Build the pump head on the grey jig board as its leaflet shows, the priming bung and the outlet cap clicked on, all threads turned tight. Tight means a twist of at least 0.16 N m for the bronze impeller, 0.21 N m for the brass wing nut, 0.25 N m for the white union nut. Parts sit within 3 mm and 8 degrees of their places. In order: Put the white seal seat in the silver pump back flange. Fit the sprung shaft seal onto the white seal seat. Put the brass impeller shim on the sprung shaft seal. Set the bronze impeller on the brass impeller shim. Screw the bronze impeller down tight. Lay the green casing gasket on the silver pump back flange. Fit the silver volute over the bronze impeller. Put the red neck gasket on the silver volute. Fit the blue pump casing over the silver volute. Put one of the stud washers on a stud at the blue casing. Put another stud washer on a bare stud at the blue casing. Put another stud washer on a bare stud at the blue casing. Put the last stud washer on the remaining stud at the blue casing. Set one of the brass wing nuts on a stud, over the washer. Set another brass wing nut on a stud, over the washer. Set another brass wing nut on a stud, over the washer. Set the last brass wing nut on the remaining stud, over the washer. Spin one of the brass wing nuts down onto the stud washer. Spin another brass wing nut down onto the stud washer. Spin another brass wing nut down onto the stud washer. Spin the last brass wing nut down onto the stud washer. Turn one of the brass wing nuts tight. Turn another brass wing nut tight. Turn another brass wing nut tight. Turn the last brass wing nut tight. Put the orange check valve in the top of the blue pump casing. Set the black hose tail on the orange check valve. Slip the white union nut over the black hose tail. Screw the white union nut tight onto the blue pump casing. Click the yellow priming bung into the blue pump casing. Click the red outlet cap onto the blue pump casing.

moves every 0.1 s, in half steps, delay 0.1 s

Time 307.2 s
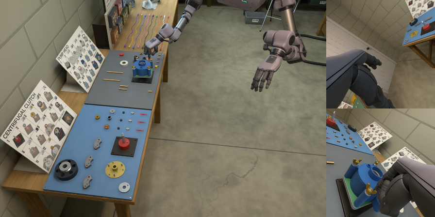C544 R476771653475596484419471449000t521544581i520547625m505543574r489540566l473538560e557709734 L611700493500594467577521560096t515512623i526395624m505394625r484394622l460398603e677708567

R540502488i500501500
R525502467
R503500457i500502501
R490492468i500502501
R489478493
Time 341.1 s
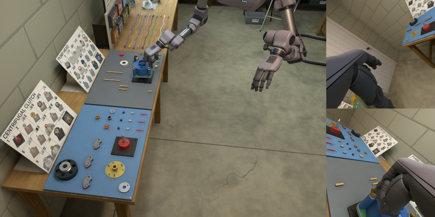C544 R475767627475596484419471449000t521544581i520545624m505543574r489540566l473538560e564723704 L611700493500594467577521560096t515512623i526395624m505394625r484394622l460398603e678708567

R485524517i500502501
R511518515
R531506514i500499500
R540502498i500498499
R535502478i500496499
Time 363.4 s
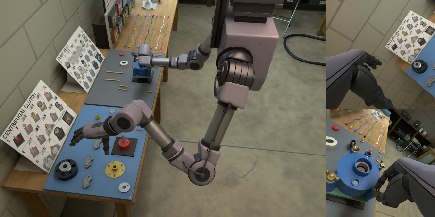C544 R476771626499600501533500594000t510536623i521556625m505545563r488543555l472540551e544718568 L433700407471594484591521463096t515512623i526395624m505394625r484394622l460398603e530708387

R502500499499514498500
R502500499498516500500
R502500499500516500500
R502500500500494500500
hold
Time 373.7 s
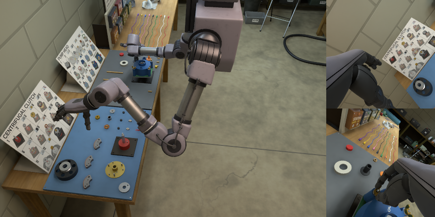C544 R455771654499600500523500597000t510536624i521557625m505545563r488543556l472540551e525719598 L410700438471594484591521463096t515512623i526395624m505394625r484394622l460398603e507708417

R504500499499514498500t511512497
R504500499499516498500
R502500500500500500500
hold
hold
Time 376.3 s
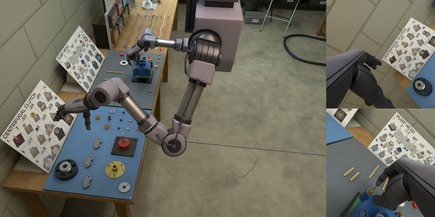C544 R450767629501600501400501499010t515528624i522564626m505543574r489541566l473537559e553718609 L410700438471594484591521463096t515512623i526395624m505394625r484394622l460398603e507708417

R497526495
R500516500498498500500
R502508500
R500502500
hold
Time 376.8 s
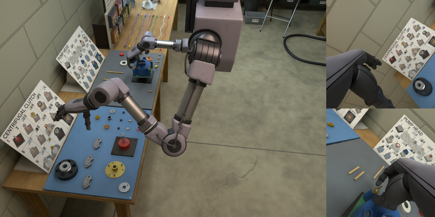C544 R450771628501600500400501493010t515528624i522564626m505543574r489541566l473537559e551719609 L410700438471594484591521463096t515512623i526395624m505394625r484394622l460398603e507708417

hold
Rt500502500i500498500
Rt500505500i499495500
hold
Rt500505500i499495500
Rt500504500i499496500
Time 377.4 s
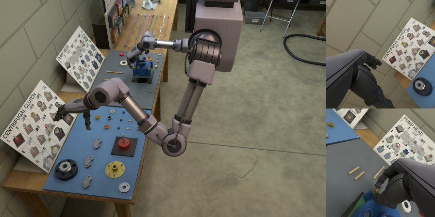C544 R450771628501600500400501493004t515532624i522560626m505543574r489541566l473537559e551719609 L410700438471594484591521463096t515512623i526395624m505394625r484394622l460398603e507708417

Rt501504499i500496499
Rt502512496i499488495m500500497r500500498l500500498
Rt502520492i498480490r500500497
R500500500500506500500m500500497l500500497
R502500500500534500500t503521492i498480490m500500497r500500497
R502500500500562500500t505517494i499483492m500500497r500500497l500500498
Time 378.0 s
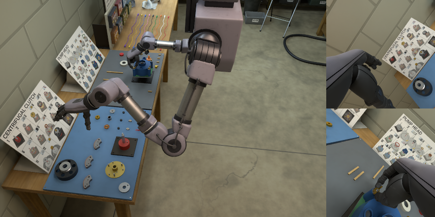C544 R450772628501600499400501498000t512536623i521557625m505543571r489541563l473537556e551719608 L410700438471594484591521463096t515512623i526395624m505394625r484394622l460398603e507708417

R504500501502576500500t506513495i499486494m500500497l500500498
R504498501502578499500t507516494i498484493m500500497r500501497l500500498
R502500499502578499500t507518493i499481491m500500497l500501498
R502500500502580500500t506520492i498478489m500500497r500501497l500501498
R502500500502574500500t507520492m500500497l500501498
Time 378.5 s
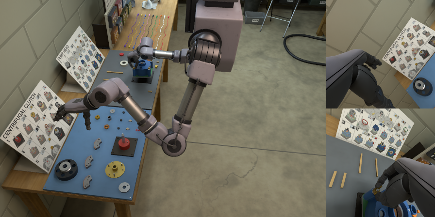C544 R451772627500600499422501563000t512536623i521557625m505544566r488542558l473538553e549725591 L410700438471594484591521463096t515512623i526395624m505394625r484394622l460398603e507708417

R502500499500568498500i498479490m500501498r500501498
R502498499500556498500m500501498l500501499
R502498500502542499500
R502500500502538499500
R502500500500538498500t509519493l500501499
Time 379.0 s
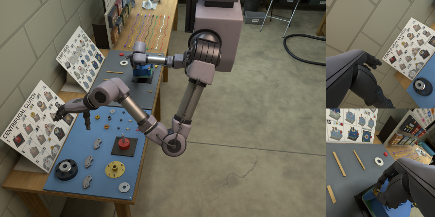C544 R451771627500600500465500594000t511537623i521557625m505545563r488543556l472539551e539725581 L410700438471594484591521463096t515512623i526395624m505394625r484394622l460398603e507708417

R504500501500538500500
R504500501500536500500t510520493
R504500501500536498500
R504500499500538498500t511520492
R504500499500538498500
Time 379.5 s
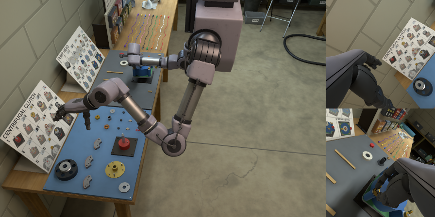C544 R451771627500600500503500600000t510537623i521556625m505545563r488543556l472540550e529724578 L410700438471594484591521463096t515512623i526395624m505394625r484394622l460398603e507708417

R504500499500536498500
R504500499500528498500
R504500499500518498500t513520492
R504500499498514500500
R504500499498514500500t513521492i498478490
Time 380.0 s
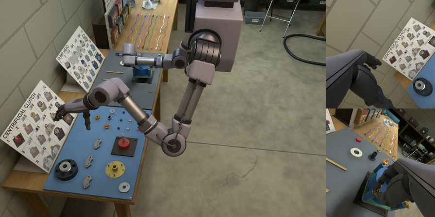C544 R451771627500600500524500597000t510537623i521556625m505545563r488543556l472540550e523722577 L410700438471594484591521463096t515512623i526395624m505394625r484394622l460398603e507708417

R504500499500514498500
R504500499500512498500
R504502499498512500500t514520493i498479490
R504502499498514500500t515518493i499481491
R504502499499514498500t515517494i499482492
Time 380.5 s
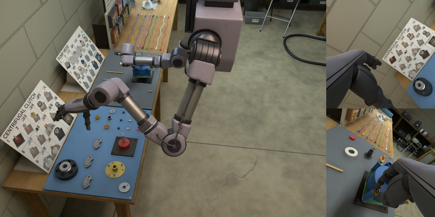C544 R451771627500600500535500594000t510537623i521556625m505545563r488543556l472540550e521721578 L410700438471594484591521463096t515512623i526395624m505394625r484394622l460398603e507708417

R504502499499514498500t514516495i499483493
R504502499498514500500t514515495i499484493
R505502497500514500500t513515495i499485493
R503502497500514498500t513514496i499486494
R503502497499514498500t513513496i499487494
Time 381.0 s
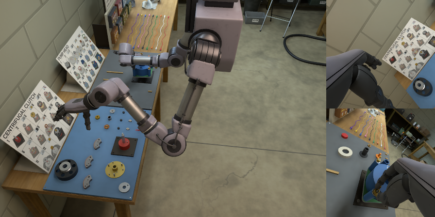C544 R451771627500600501546500589000t510536623i521556625m505545563r488543556l472540550e518720578 L410700438471594484591521463096t515512623i526395624m505394625r484394622l460398603e507708417

R503502497498514500500
R503502497498514500500
R503502497499514498500t513514495i499486494
R503502497499514498500t514515495i499484493
R503502497498514500500t514516495
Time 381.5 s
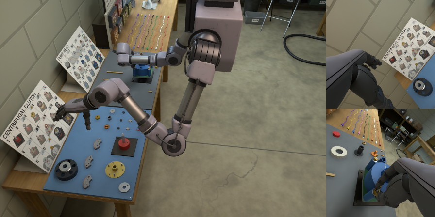C544 R451771627500600501556499583000t510537623i521556625m505545563r488543556l472540550e514718579 L410700438471594484591521463096t515512623i526395624m505394625r484394622l460398603e507708417

R505502497498514500500t515517494i499482492
R503502497498514500500
R500500498500498500500
hold
hold
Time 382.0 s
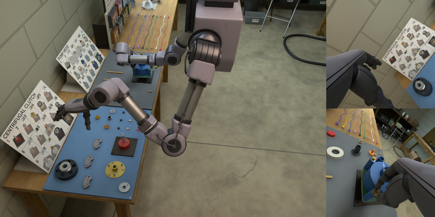C544 R451771627500600501559499581000t510537623i521556625m505545563r488543556l472540550e513718579 L410700438471594484591521463096t515512623i526395624m505394625r484394622l460398603e507708417

hold
hold
R500500500498498500500t510512496i499487495
R502498500498492500500t503504499i500496499
R502496500500484500500t500499500i500501500
R500490498500478500500
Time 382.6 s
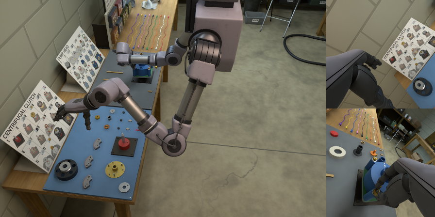C544 R451771627500600500554500584000t509536623i521557625m505545563r488543556l472540550e515719579 L410700438471594484591521463096t515512623i526395624m505394625r484394622l460398603e507708417

R500480498500480500500t501499500i500501500
R502474500500488500500t501499500
R502470500500504500500t500496500i500502499
R500472500500520500500t502494500i501505499m500499504r500499503l500499503
R498478501500526500500t503495501i500506500m500499506r500499505l501498505
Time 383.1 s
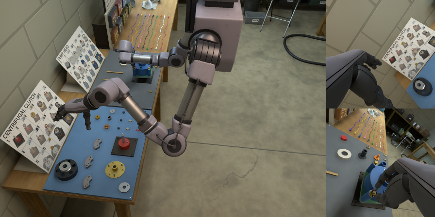C544 R451766627500600500546500589002t510534623i521558625m505545563r488543556l472540550e517720578 L410700438471594484591521463096t515512623i526395624m505394625r484394622l460398603e507708417

R498486500500522498500t503497501m500500506r500499505l501498506
R500494500500512498500t503499501m500500506r500499506l500499505
Rm500500505r500499505l500499504
Rt501500500m500500504
Rl500500501
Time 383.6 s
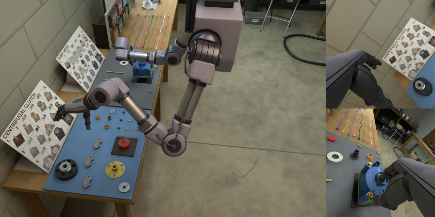C544 R451763627500600501559499581010t514529625i522564625m505543572r489541564l473538558e513718579 L410700438471594484591521463096t515512623i526395624m505394625r484394622l460398603e507708417

B499500500
Rm500500501r500500501 B492496500
B479489500
B465482499
B457478499
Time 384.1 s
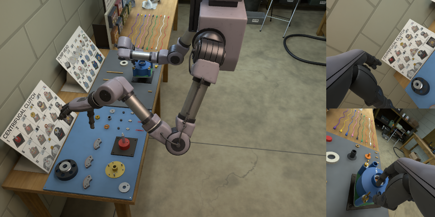C544 R457762629500600501559499581010t515529624i522564625m505544574r489540566l473538559e517718581 L416700440471594484591521463096t515512623i526395624m505394625r484394622l460398603e512708419

B455477499
B458479499
B468484499
B482491500
hold
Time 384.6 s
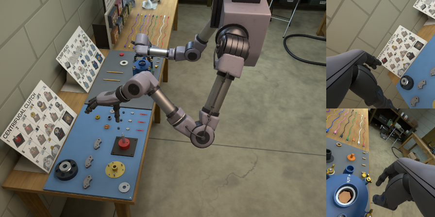C544 R481763637500600501559499581010t515529624i522564625m505544574r489540566l473538559e541718589 L439701449472595484591521463096t515512623i526395624m505394625r484394622l460398603e535708427

hold
hold
R502500500
hold
hold
R501500504500488500500
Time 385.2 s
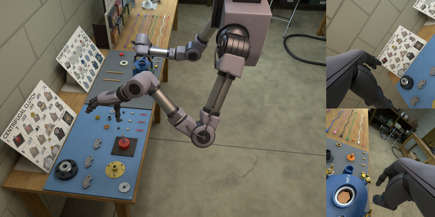C544 R480763637500600501559499581010t515529624i522564625m505544574r489540566l473538559e542718590 L439700448471594484591521463096t515512623i526395624m505394625r484394622l460398603e536708427

R500502508500472500500
R500502515500452500500
R499502518500434500500
R500502523500422500500
R500502523500416502500
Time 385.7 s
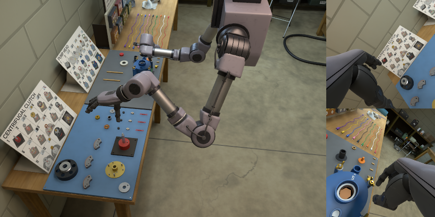C544 R480763640500600500521500598010t515529624i522564625m505544574r489540566l473538559e554722591 L439700448471594484591521463096t515512623i526395624m505394625r484394622l460398603e536708427

R500502523500416502500
R500502523500416500500
R498502524500416502500
R498504524500420502500
R499512518500434502500
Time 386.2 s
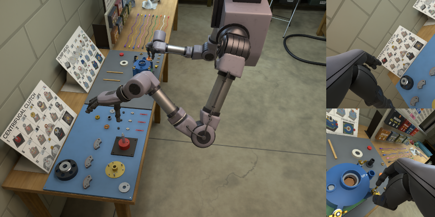C544 R480764646501600500452500587010t515529624i522564625m505544574r489540566l473538559e569724601 L439700448471594484591521463096t515512623i526395624m505394625r484394622l460398603e536708427

R499522512500452502500
R500528506498474501500
R500530502498490501500
R500524500
R500516500500500500500
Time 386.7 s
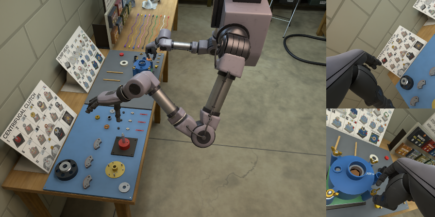C544 R479769649500600500422500563010t515529624i522564625m505544574r489540566l473538559e577722610 L439700448471594484591521463096t515512623i526395624m505394625r484394622l460398603e536708427

hold
R500502500
hold
hold
Rt501504500i500498500
Rt501505500i500496500
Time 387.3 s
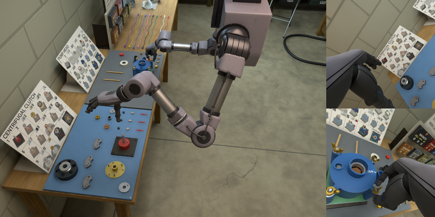C544 R479771649500600500422500563010t515529624i522564625m505544574r489540566l473538559e577722610 L439700448471594484591521463096t515512623i526395624m505394625r484394622l460398603e536708427

Rt500505500
Rt500505500i500496500
Rt499500500i500496500
Rt500499500i500496500
Rt501508498i500495498m500500499r500500499
Rt501513496i499491496m500500497r500500497l500500497
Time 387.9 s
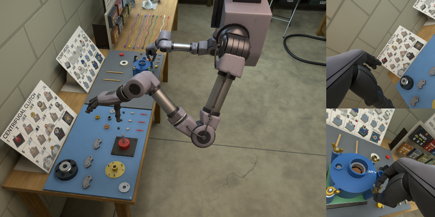C544 R479771649500600500422500563003t515533625i521559626m505544574r489540566l473538559e577722610 L439700448471594484591521463096t515512623i526395624m505394625r484394622l460398603e536708427

Rt501515495i499489495
Ri499488495m500500497r500500497
R500500500500518500500t503513496m500500497r500500497l500500498
R500500500500548500500m500500497l500500498
R500498498500570500500t503514496i499487495m500500497r500500497l500500498
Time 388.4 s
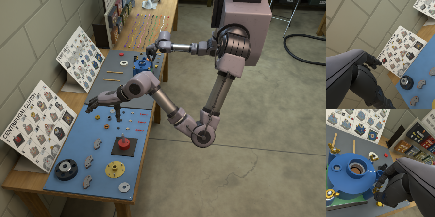C544 R480772649500600500430500571000t514536624i521558625m505544570r489541561l473538555e576723608 L439700448471594484591521463096t515512623i526395624m505394625r484394622l460398603e536708427

R500498498500578500500t504516494i499485494m500500497l500501498
R500500498500580500500t505518493i499483492m500500497r500501497l500501498
R500500498502578499500t506520492i498480491m500500497r500501497l500501498
R500498498502578499500t507522491i498479490m500500497l500501498
R500498498500576498500m500501498r500501498
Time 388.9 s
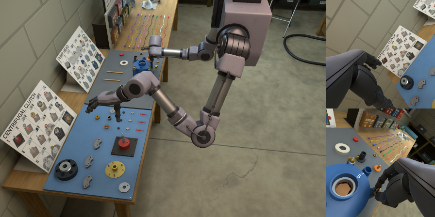C544 R480772649499600500501500600000t511537623i521557625m505544564r488542557l473539552e558723597 L439700448471594484591521463096t515512623i526395624m505394625r484394622l460398603e536708427

R502498500500566498500m500501498l500501499
R502498500500550498500r500501499
R502500499500540498500
R502500499500538498500t510522492
R504500499498536500500
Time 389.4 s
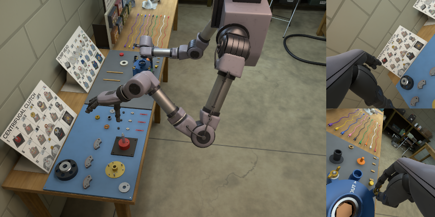C544 R479771648500600500544500590000t510537623i521557624m505545562r488543555l472540551e546719596 L439700448471594484591521463096t515512623i526395624m505394625r484394622l460398603e536708427

R504500499498536500500
R502500499499538498500
R502500499500538498500
R502500499500536500500t512521491i499481491
R502500499498536500500
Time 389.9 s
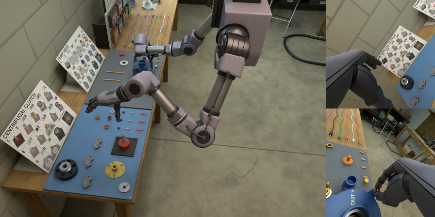C544 R479771648499600501572500569000t510537624i521557624m505545562r488543555l472540551e537714598 L439700448471594484590521463096t515512623i526395624m505394625r484394622l460398603e536708427

R502500499498532500500
R502500499499524498500
R502500499499514498500t513522491i498480490
hold
hold
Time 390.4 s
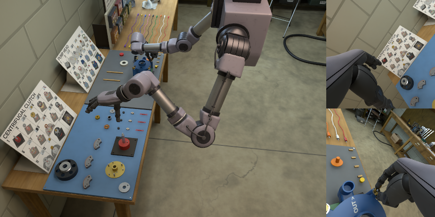C544 R479771648500600500585500552000t510537623i521557624m505545562r488543555l472540551e530709600 L439700448471594484591521463096t515512623i526395624m505394625r484394622l460398603e536708427

R500500500500500500500
Rt514522491
hold
hold
R502500499500498500500t512520492i499482492
R502498499498494500500t506508498i499492497
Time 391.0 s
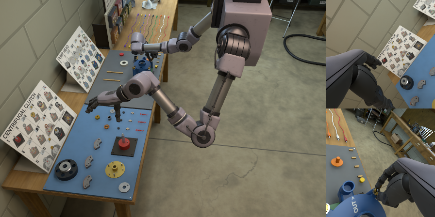C544 R479771648500600500585500553000t510537623i521557624m505545562r488543555l472540551e530709600 L439700448471594484591521463096t515512623i526395624m505394625r484394622l460398603e536708427

R502496499498486500500t500499500i500501500
R502492499500480500500
R502482499500480500500i500501500
R502474499500484500500t500499500
R500470498501500502500t500498500i500501500
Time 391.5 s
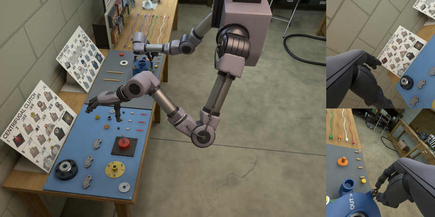C544 R480769648500600500576500565001t510536623i522559625m505545562r488543555l472540551e534712599 L439700448471594484591521463096t515512623i526395624m505394625r484394622l460398603e536708427

R500472498503516503500t501494500i500504500m500499502r500499502l500499502
R498478500505520503500t503494500i500505500m500499506r500499505l500499504
R498488500505516503500t504495501r500499506l501498505
R500496498501510502500i500502501m500500506r500499505l500499505
R500498500t502499501m500500506r500499505l500499504
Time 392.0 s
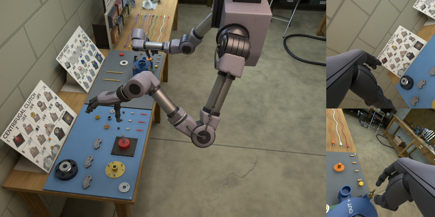C544 R479763648497600504583500556009t513529624i522564625m505544568r488541561l473538556e534712599 L439700448471594484591521463096t515512623i526395624m505394625r484394622l460398603e536708427

Rm500500505r500499504l500500503
Rt501500500
R500500500500498500500
R500500500500486500500m500500501r500500501
R500500500500470500500
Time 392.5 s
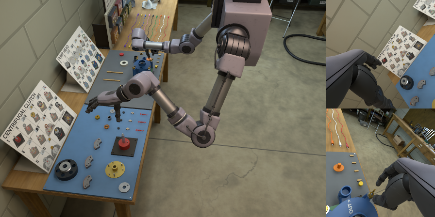C544 R479763648497600504582501557010t515529624i522564626m505544574r489540565l473538559e534712599 L439700448471594484591521463096t515512623i526395624m505394625r484394622l460398603e536708427

R500502500500446500500
R500502502500426500500
R501502502500412498500
R500500502500408498500
R500500502500406500500
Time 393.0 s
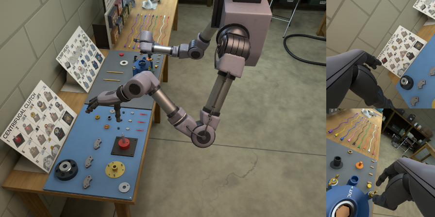C544 R479763648497600501533500594010t515529624i522564626m505544574r489540566l473538559e547719596 L439700448471594484591521463096t515512623i526395624m505394625r484394622l460398603e536708427

R500500502500408500500
R500500502500406500500
R498500501500406502500
R500500502500408502500
R500500502500408500500
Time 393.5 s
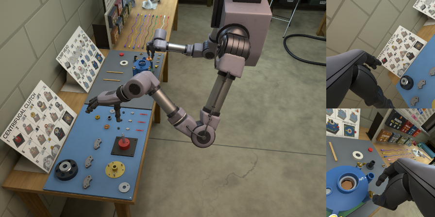C544 R479763648498600498449501586010t515529624i522564626m505544574r489540566l473538559e569724603 L439700448471594484591521463096t515512623i526395624m505394625r484394622l460398603e536708427

R498500501500404500500
R498500501500406502500
R500500502500406502500
R500498500500408502500
R498498501498406501500
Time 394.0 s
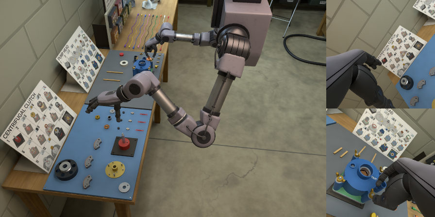C544 R479764649501600500401501514010t515529624i522564626m505544574r489540566l473538559e581717623 L439700448471594484591521463096t515512623i526395624m505394625r484394622l460398603e536708427

R498500501498408500500
R498498501500408502500
R498500501500408502500
R497508503498424500500
R498518501498440500500
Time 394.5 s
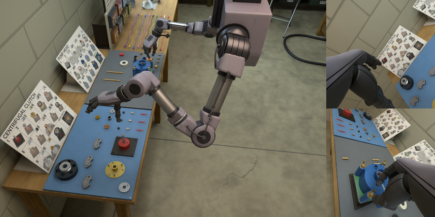C544 R478764649500600501424500435010t515529624i522564626m505544574r489540566l473538559e571708636 L439700448471594484591521463096t515512623i526395624m505394625r484394622l460398603e536708427

R500526498498464500500
R500530498498484500500
R500526500
R500518500
hold
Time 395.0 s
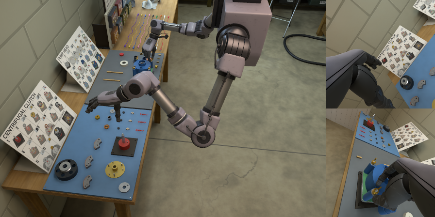C544 R478771649500600500441499419010t515529624i522564626m505544574r489540566l473538559e559707633 L439700448471594484591521463096t515512623i526395624m505394625r484394622l460398603e536708427

hold
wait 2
Rt500502500i500498500
Rt500505500i499494500
Rt500505500
Rt500505500i499494500
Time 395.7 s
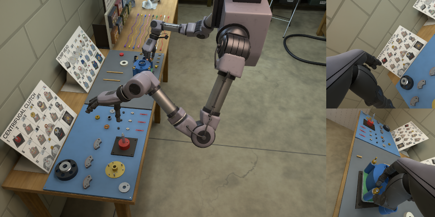C544 R478771649500600500441500419007t515531624i522562626m505544574r489540566l473538559e559708633 L439700448471594484591521463096t515512623i526395624m505394625r484394622l460398603e536708427

Rt500505500
Rt501508497i499491496m500500499r500500499l500500499
R500500500500502500500t502516494i499483492m500500497r500500497l500500497
R500500500500514500500t502516494i498483492
R500500502500528500500t503518493i499482492m500500497r500500497l500500498
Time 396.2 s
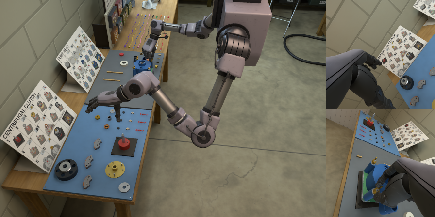C544 R478771649500600500441500420001t514534624i521557625m505544573r489540565l473538558e559708633 L439700448471594484591521463096t515512623i526395624m505394625r484394622l460398603e536708427

R500500502500536500500t504521491i498479490m500500497r500500497l500500498
R500498502500538500500t505521492m500500497l500500498
R500498502500538500500t506522492i498478490m500500497r500500497l500500498
R500498502500536502500m500500497l500501498
R499498504501536502500t509522492m500500497r500501497l500501498
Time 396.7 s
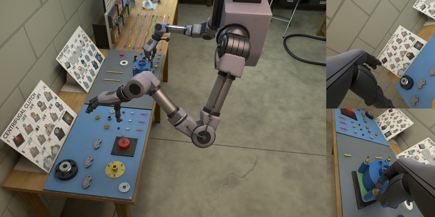C544 R479772649501600499419500442000t510536623i521556625m505544568r489540560l473538555e569710633 L439700448471594484591521463096t515512623i526395624m505394625r484394622l460398603e536708427

R499498504502538500500
R499498506502538500500t512519493i498480491m500500497r500501498l500501498
R499498506502536500500t512517494i498482492r500501498
R499500506502538500500t513515495i499484493m500501498
R499500506500538500500t514514496i499485494r500501499l500501499
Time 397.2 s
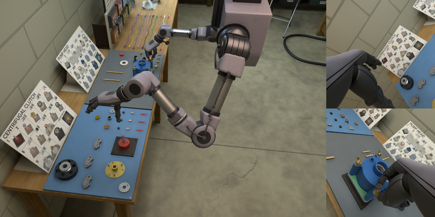C544 R479771648500600499404500472000t508538623i521555625m505544564r488542557l472539551e577712630 L439700448471594484591521463096t515512623i526395624m505394625r484394622l460398603e536708427

R499500506500530500500t514513496i499486494
R499500506502520500500t514512497i499487495
R500500506502514500500t513511497i499489495
R500500506502514500500t512510498
R500498502500500500500t512509498i499490496
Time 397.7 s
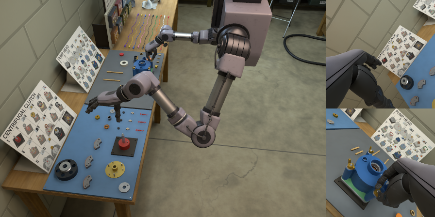C544 R479771649500600499400500494000t509537623i521555625m505545563r488543556l472540551e579715626 L439700448471594484591521463096t515512623i526395624m505394625r484394622l460398603e536708427

Rt507508498
hold
hold
hold
R500498502500496500500t507506499i499491497
